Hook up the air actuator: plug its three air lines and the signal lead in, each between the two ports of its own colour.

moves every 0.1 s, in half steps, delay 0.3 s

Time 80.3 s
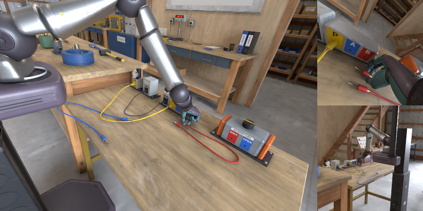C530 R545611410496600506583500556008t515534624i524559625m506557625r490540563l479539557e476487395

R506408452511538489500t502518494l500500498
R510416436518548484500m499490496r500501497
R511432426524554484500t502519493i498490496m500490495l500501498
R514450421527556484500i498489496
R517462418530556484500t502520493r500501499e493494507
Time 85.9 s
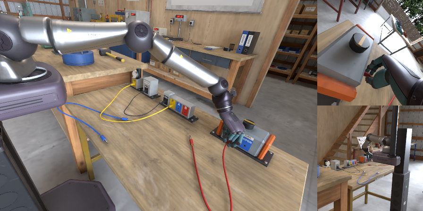C530 R581603370496600496561499421007t514534624i525557625m505557626r490542556l478542551e484513390

R497496500t502509497i498498498m501498497r500500503l500499501
Rt502498500i500505500m501506499r500498508l501499504
R499498499501498499500t501494500i500507500m501508499l501498505
R499500499506494494500t502493500i500507500m500508500r500499504
R496502496511490489500i500504500m500505500r500500502
R494502494511488486500t500498500m500501500r500500502l500500502
R493500496510490487500m500499500
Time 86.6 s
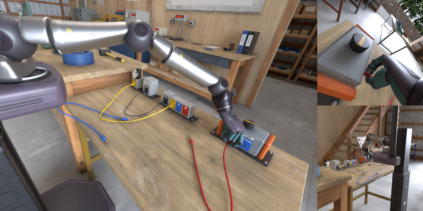C530 R581603370496600496562499421013t515533624i524562625m506562625r490541562l478541554e484513390

R496500499507492493500r500500502l500500502
R497498500504496496500l500500502
hold
hold
Rl501499501
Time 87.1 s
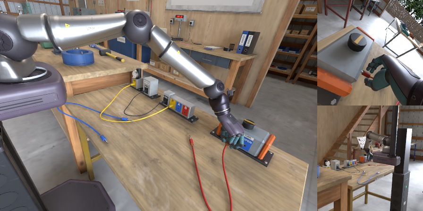C530 R581603370504600504568500426022t515528624i524566625m506565625r490540565l478540558e483505391

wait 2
R497500497t500504500i500496500m500496500
R496502496
Ri500496500m500496500
Rt500503500i500496500m500496500
Rt500503500i500496500m500496500
Rt500499500i500495500m500496500
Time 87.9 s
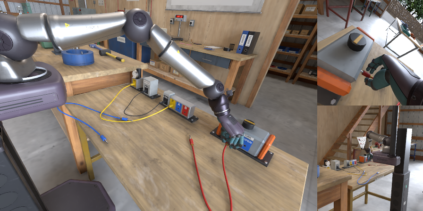C530 R581604369505600504568500427017t515531624i524563625m506562625r490540566l479539560e483505391

Rt500498500i500495500m500495500
Ri499500500m500495500
Rm500495500
Rt500508498i499496498m500498498
R497494503t502521493i499489496m499493495r500500497l500500498
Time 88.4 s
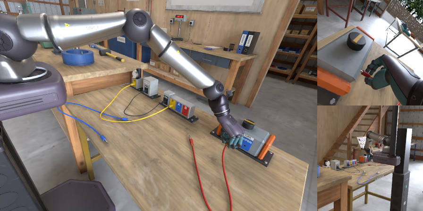C530 R581604369505600504568500427011t515531624i524558626m506557625r490540566l479539560e483505391

R497490506t502522493i499488496m499492495l501500497
R500490508t502522492i498488496m499490495r500500497
R504492510t502523491i497487495m499490495r500500497l501501497
R507496513t503526489i496485494m499488494r500500497
R508496514t504530487i496483493m499486493l500500498
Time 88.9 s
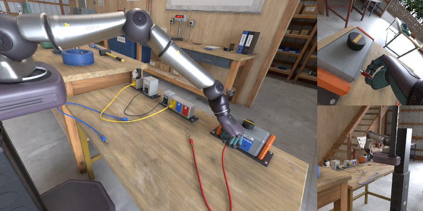C530 R581603369505600504568500427007t515533624i524557625m506555624r490540564l479539558e482505391

R510494518t505533485i496481492m499484492r500500497l500500498
R510494521l500500498
R511494525r500501497l500501498
R514494528i498480492m499483491l500501498
R516494530
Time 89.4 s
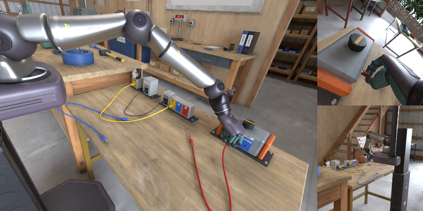C530 R582603370504600504567500426006t514534624i523556625m507555625r490540561l479539555e483506391

R513496527t505534484r500501498
R513496530m500482490l500501499
R516496533
R518498535
R521498538t507535484r499502499
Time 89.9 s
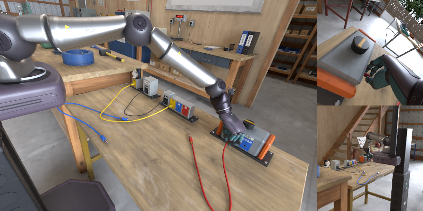C530 R583603371504600503567500426005t513534624i529555626m504554625r490541557l478541552e483508391

hold
R520498540
hold
hold
R516496541t508539480i490480491m499480488
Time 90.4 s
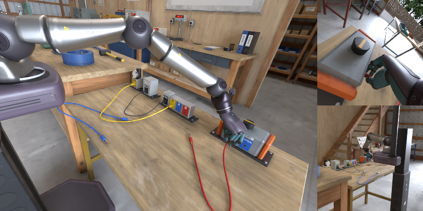C530 R584603371503600502566500425005t512533624i529554626m505554625r490543556l478542551e483510390

R514494542t509542478i490479490m499479487
R517494545
R520496545t509541478i492476489
R514500534i493474488m499477486
R516500535m499476486
R516500535
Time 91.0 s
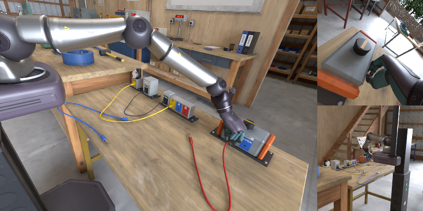C530 R585602374504600503567499426004t513537623i525557627m505555626r489543556l478542551e483510391

hold
hold
R510500530
R506500523
R503502517
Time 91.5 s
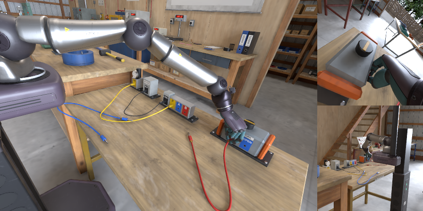C530 R585602374503600502566499425004t512537623i525557627m505556627r489543556l478542551e484512391

R499502513
R496502507
R493502504
R493504504
hold
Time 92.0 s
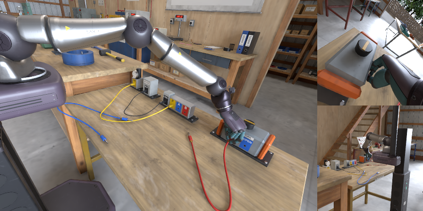C530 R585602374505600503567499426003t514538623i525557627m506556627r489543556l478542551e483509391

hold
R492504503
R489504500
hold
hold
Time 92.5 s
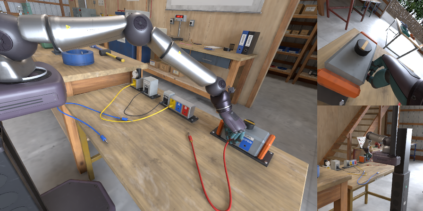C530 R584602374505600504568499426003t515538623i525558627m506556627r489543556l478542551e483508392

Rt505534481
R492508500
hold
Ri493474488m497475484
Rt503523489i496482492m498482489r500499502l500500501
R493508501t501503498i498497497m499497495r500498505l500499503
R494506503t499488502i499508499m500508497r501496507l501497506
R497504503t498485502i498510499m498509497r500498508l501498507
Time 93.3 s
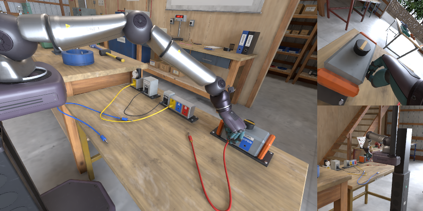C530 R584601373506600504568499426000t516542622i525556627m507556628r489543556l478542551e483506392

R494492500t498483503i499509499m499511500
R489474494t499491502i498506499m499506501
R472448486501494499500t500498501i499501500m500501501
R452432477500486500500
R422424473500470500500t500502500i501498501
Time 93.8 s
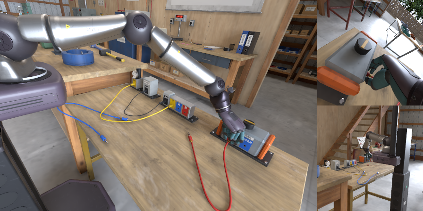C530 R584602374505600504568500427020t515530624i524565625m506565625r490540565l479539558e482507392

R397432476500452500500m500499500
R380452487500438500500i500499500
R374478501499430501500
R384510523499426501500
R398536537501426501500
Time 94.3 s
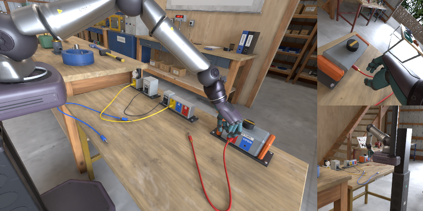C530 R571588369505600505579500439023t515528625i524566626m506566626r490540566l478539559e475482391

R429558540501438501500
R460570531501454501500
R484564518501474501500
R497544506e525534494
R501522499e513518504
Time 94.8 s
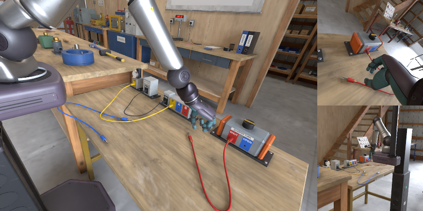C530 R547590374501600506599499490022t515528625i523565625m506565626r490540566l478539559e470466375

Re506510506
hold
hold
hold
R499508510500498500500
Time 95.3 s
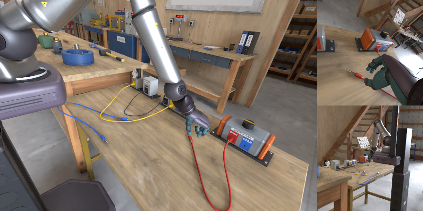C530 R546600376500600507600500501022t515528625i523565625m506565626r490540566l478539559e475472372

R499520518500496500500
R499536518
R499546510
R497544503
R499534499t500507500i500495500m500495500
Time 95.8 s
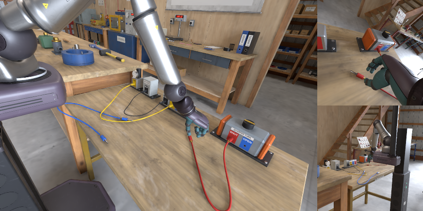C530 R546602378500600507600500503022t515528625i523565625m506565626r490540566l478539559e475473373

R497522500
R497514500i500495500m500494500
Rt500507500i500494500m500494500
R500502500t500501500i500499500m500494500
Rt500501499m500494499
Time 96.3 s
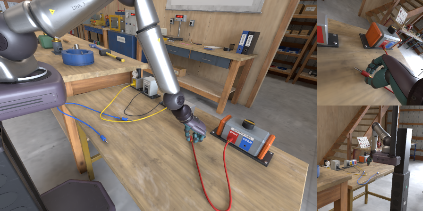C530 R546610379500600507600500503013t515533625i524561626m506561626r490540566l478539559e479480377

R497502500t501509497i499496498m500498498
Rt502518494i499492497m500496497r500500498l500500498
Rt502524491i498489496m499493496r500500497l501500497
Rt502524491m499491496
Rt503522492r500500497l501501498
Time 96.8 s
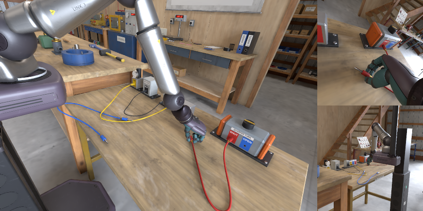C530 R546611379500600507600500503009t515533625i524559625m506557625r490540566l478539559e479481377

R499494499t503522492r500500497l501501498
R497482500l500500498
R496462501500502494500r500501497l500500498
R490442504501508487500
R480434511506516477500r500501497l500501498
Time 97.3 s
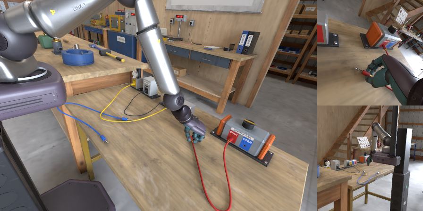C530 R546610379500600507600500503007t514536624i523560625m506558625r490540561l479540555e479480377

R473432518510524467500
R467440524514530460500
R465448527517534458500r500501498l500501498
R460458531521538459500
R458470537524544467500
